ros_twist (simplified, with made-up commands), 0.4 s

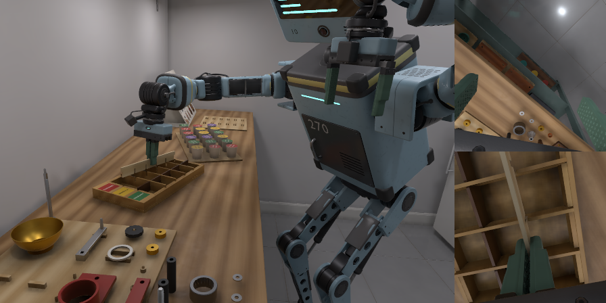R 658 -188 67, 8 6 -99, 63 -78 0, 3. L 385 311 327, 0 0 -100, 0 100 0, 110. Base. Camera 887 750 421, -44 -84 -31, -89 45 5

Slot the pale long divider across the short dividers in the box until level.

right_twist: {linear: {x: -0.007, y: -0.007, z: -0.023}, angular: {x: 0.02, y: -0.02, z: 0.00}}
right_gripper: {position: 0.000}
left_twist: {linear: {x: 0.000, y: 0.000, z: 0.000}, angular: {x: 0.00, y: 0.00, z: 0.00}}
left_gripper: {position: 0.110}
cmd_vel: {linear: {x: 0.000, y: 0.000}, angular: {z: 0.000}}
